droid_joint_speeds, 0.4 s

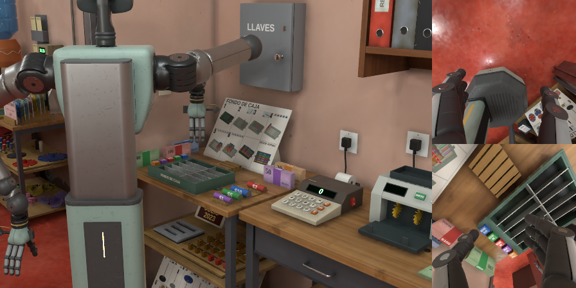R joints 108 50 -117 108 -72 7 -36, 501 -279 963, 0 2 -100, -100 -5 -1, 83, tips 0 -55 145, 23 44 147, 0 46 146, -23 44 146. L joints 33 63 -122 99 -5 -32 -88, 134 371 574, 0 0 -100, 97 -25 0, 126, tips 0 76 145, 23 -74 147, 0 -74 147, -23 -74 147. Torso joints 774. Base. Camera -1659 -319 1518, 96 -2 -26, -2 -100 0

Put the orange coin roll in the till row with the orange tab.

[0.16, 0.56, -0.12, 0.16, -0.09, -0.06, 0.48, 0.59, 0.000, 0.027, 0.000, 0.000, -0.035, 0.000, 0.000, -0.036, 0.000, 0.000, -0.036, 0.000, 0.01, 0.01, 0.00, 0.01, -0.01, 0.00, 0.00, 0.00, 0.000, 0.000, 0.000, 0.000, 0.000, 0.000, 0.000, 0.000, 0.000, 0.000, 0.000, 0.000, -0.003, 0.000, 0.000, 0.000]
